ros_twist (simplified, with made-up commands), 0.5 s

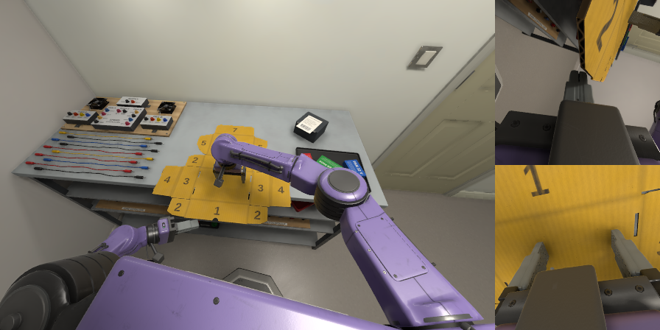R 488 167 866, 10 1 -99, 11 -99 0, 93. L 285 252 830, 54 -73 -41, 24 -33 91, 0. Base. Head 13 53. Camera 119 15 1475, 59 13 -80, 22 -98 0

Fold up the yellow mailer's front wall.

right_twist: {linear: {x: 0.000, y: 0.000, z: 0.000}, angular: {x: 0.00, y: 0.00, z: 0.00}}
right_gripper: {position: 0.094}
left_twist: {linear: {x: 0.039, y: -0.012, z: 0.094}, angular: {x: 0.10, y: 0.07, z: -0.06}}
left_gripper: {position: 0.005}
cmd_vel: {linear: {x: 0.000, y: 0.000}, angular: {z: 0.000}}
head: {pan: 0.00, tilt: 0.00}
